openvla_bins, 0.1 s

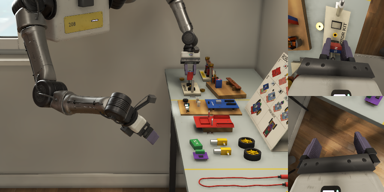R 3 130 1524, 50 55 67, 61 33 -72, 94. L 236 -119 2196, 0 99 -14, -100 0 -1, 29. Base. Camera 1557, 0 -94 -35

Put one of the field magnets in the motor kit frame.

128 128 128 128 128 128 255 127 128 129 128 128 128 0 128 128 128
